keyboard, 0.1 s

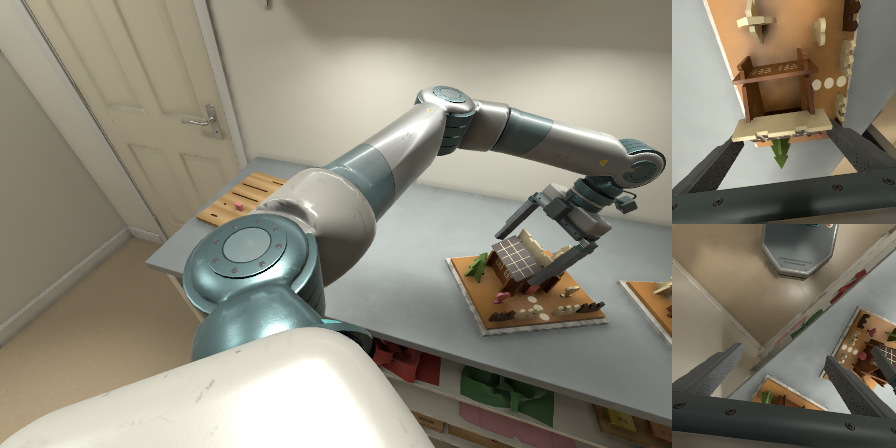R 517 304 87, 0 100 0, -36 0 93, 128. L 425 498 420, -34 94 -3, 10 1 -99, 128. Base. Head 69 43. Camera 604, 0 68 73, 100 0 0

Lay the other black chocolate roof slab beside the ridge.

L> r3
